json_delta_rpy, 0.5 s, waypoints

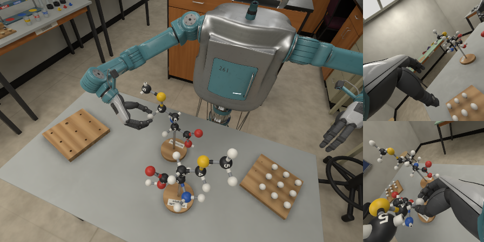R 503 -242 248, -53 74 -41, 83 34 -45, 18, tips 16 30 124, 24 64 125, 7 64 126. L 425 340 319, 36 -19 -91, -85 34 -40, 88, tips 15 5 125, 24 -98 125, 6 -98 125. Base. Camera 899 14 779, -61 -19 -77, -36 93 5

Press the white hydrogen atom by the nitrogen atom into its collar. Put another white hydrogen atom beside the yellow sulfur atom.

{"right": {"position": {"x": -3.0, "y": 2.1, "z": -0.8}, "rotation": {"roll": 1.8, "pitch": 2.7, "yaw": 0.0}, "grip": 0.04, "thumb": {"thumb_x": 0.5, "thumb_y": 7.9, "thumb_z": -2.0}, "index": {"index_x": -1.3, "index_y": -3.6, "index_z": -0.3}, "middle": {"middle_x": -0.1, "middle_y": -3.5, "middle_z": -1.2}}, "left": {"position": {"x": 0.0, "y": 0.1, "z": 0.0}, "thumb": {"thumb_x": 0.1, "thumb_y": -0.1, "thumb_z": 0.0}, "index": {"index_x": 0.0, "index_y": 0.5, "index_z": -0.3}, "middle": {"middle_x": 0.1, "middle_y": -0.2, "middle_z": 0.0}}, "base": {"forward": -0.1, "left": -0.1, "turn_left": 0.0}}
